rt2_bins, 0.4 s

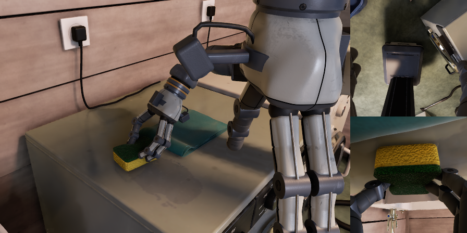R 652 -457 29, 56 31 -76, -49 87 0, 47, tips 0 -33 146, 12 32 147, -12 30 147. L 556 -50 250, 0 0 -100, 0 -100 0, 126, tips 0 75 145, 12 -74 147, -12 -74 147. Camera 670 155 427, -14 -88 -46, -99 14 3

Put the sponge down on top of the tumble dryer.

0 128 128 128 128 128 128 99 128 115 128 128 142 127 128 143 128 128 128 128 128 128 128 0 128 128 128 128 128 128 128 128 128
